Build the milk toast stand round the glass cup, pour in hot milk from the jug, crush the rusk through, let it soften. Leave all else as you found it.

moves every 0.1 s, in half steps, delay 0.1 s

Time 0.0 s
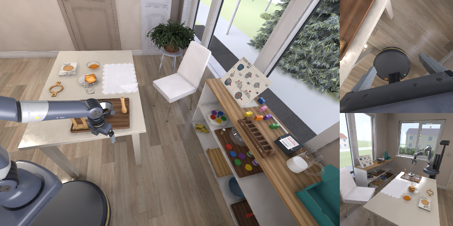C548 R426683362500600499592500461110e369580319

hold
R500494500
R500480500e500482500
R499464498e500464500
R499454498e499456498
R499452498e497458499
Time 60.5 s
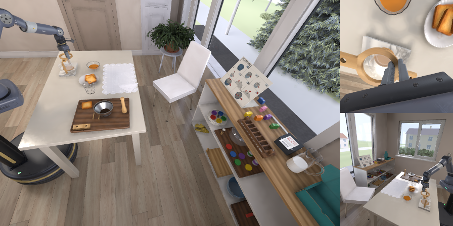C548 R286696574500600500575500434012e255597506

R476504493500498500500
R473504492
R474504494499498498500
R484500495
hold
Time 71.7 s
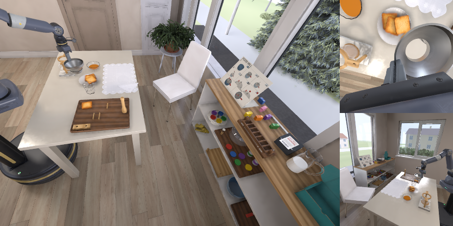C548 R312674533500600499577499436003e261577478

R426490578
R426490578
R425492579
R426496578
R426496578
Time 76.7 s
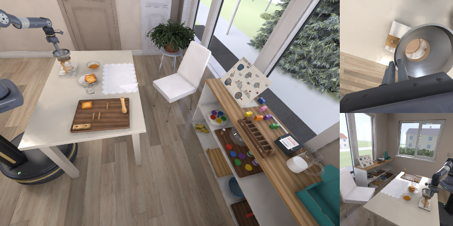C548 R259689591500600499577499436018e242601514

hold
R498496496
R498480496
R501460497
R508448498504500500500
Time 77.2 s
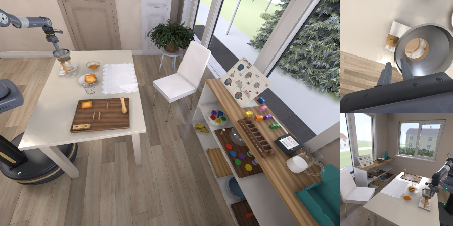C548 R258686591501600500577499436024e241600514

R518448495506500499500
R539452488514500497500
R563460482522502495500
R581466472527504490500
R589470463529504487500
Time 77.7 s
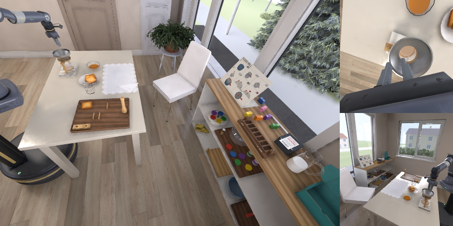C548 R272673588505599515576506436024e245588502

R589472454533502485500
R587474446532502483500
R579476439528504480500
R575478432527506479500
R568476427526506477500
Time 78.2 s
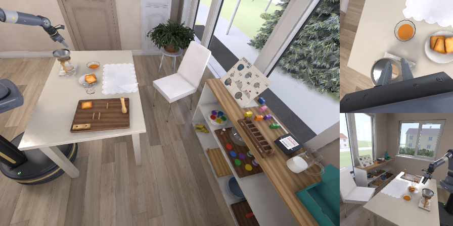C548 R293668575520590540576512436024e248577487

R562476421525506475500
R554476414522506474500
R546476412522506474500
R538476407522506472500
R533476405517508473500
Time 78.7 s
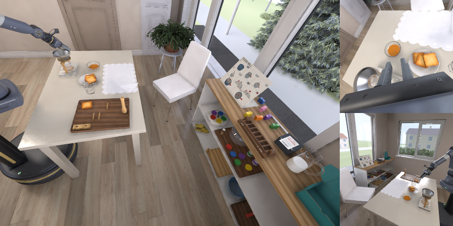C548 R308662553541571557575509435024e245568468

R524478410515508474500
R516482421513506477500
R510486431510506481500
R506490444508506485500
R503492464504504491500
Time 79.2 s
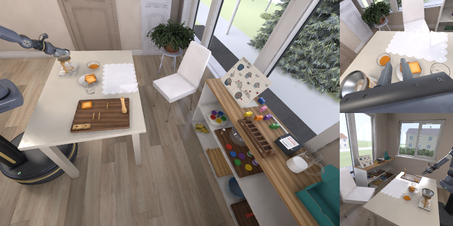C548 R312657532558553562572501431024e239563455

R503496485503502496500
hold
hold
hold
R499500498
B499500500
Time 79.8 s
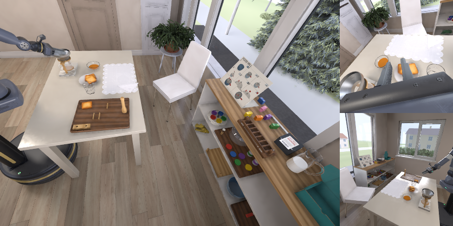C548 R313656529561550562571500430024e238563453

B492496498
B480489495
B467482491
B457478489
B452476488
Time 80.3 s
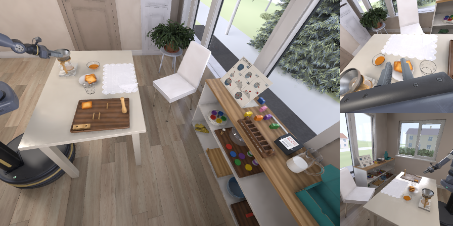C548 R311656515562550561570500429024e236563444

B453476488
B459478489
B468483491
B480490494
B491495498
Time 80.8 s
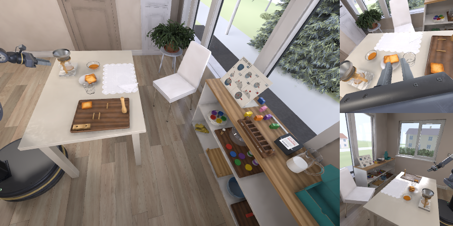C548 R306656486564550558567501426024e228563416

B496493499
B493485497
B486474494
B480465493
B476457491
